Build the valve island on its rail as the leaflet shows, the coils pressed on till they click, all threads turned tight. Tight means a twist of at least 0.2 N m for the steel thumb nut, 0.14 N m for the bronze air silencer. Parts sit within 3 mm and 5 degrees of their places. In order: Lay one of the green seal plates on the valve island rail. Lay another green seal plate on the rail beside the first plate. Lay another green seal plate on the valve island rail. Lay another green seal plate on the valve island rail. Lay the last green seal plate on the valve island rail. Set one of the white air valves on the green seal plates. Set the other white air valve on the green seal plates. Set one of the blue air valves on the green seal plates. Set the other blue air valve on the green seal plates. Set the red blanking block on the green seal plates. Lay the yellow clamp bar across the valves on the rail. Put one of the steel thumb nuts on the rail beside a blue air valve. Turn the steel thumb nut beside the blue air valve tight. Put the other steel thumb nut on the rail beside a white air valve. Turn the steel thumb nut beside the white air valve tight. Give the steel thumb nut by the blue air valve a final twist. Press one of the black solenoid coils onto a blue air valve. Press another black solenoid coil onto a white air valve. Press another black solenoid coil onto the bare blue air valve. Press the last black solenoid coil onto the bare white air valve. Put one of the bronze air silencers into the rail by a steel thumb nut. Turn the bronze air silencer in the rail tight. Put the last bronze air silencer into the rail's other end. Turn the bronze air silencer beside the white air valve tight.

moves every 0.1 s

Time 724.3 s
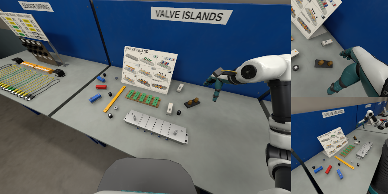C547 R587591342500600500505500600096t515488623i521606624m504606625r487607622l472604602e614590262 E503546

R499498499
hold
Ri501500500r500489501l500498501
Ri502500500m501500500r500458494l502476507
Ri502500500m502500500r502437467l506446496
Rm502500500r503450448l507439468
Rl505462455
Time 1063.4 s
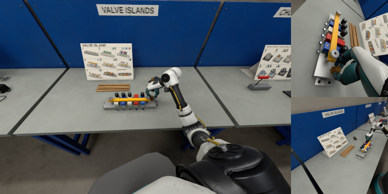C547 R515626365500600500403500526016t514528625i524560626m506560626r490540566l479539560e564617297 E477546

Rt503524493i498492497m500493496r500500497l500500498
Rt505537485i497487494m499488493l501500497
R499498499500502500500t505538483i497484493m499485492r500500497
R498499499500511500500i497482492m499483491r500500497l501501497
R498499499501522500500r500500497
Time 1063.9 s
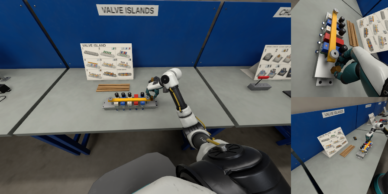C547 R515626365500600500405500532012t513532624i523559625m506560625r490540563l479540556e564617296 E477546

R499499499501528500500i498483493r500500497l500500498
R499499500500530500500t509537483r500500497l500500498
R499498501500530499500
R499498500500529499500t513536483i497486494r500501497l500501498
R499498500500529499500
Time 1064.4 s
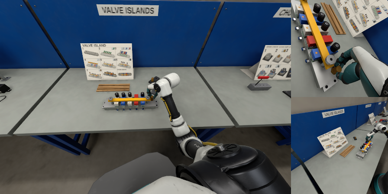C547 R515626365500600500433500575010t507533624i524557624m506560625r490540558l479540553e555625289 E477546

R500498500500529500500t516536483m499481490l500501498
R500498500500530499500
R500498500500530499500t519536483r500501499l500501499
R500498500500529499500m496479489
R500498500500527499500t521536483r499501499
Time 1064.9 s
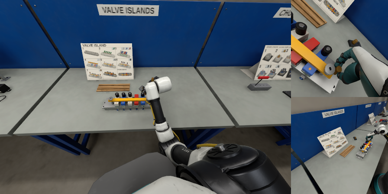C547 R516627366499600500485500599009t505534623i524555624m511561625r490542556l478542551e535628282 E477546

R500498499500518499500t523536482m494478488r499501499
hold
Rt526536482m494477487
hold
Rt517528489i497491496m496482490
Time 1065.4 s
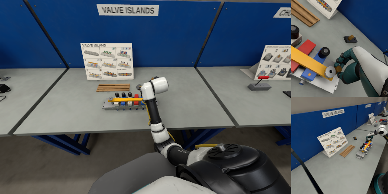C547 R516627365500600500495500600007t504535623i524556624m505560625r490543556l478542551e529628281 E477546

Rt507509498i499496499m502494498
Rt500498500i500501500m506502501
Rt500496500i500503500m504504501
Rt500495500i500504500m502506500
Rt506490501i500509500m500509499r500500503l501498503
